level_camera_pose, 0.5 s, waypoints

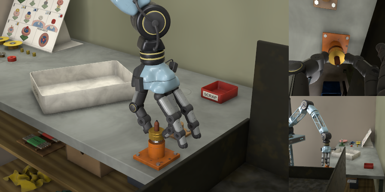R 27 514 982, 6 100 -5, 79 -8 -61, 34, tips 0 -30 175, 30 98 175, 0 27 178, -30 98 175. Camera 603, 0 40 92, 100 1 0
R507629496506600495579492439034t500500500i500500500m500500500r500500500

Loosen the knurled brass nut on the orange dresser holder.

R507629495507600503594492532020t500518495i500497501m500473490r500497501
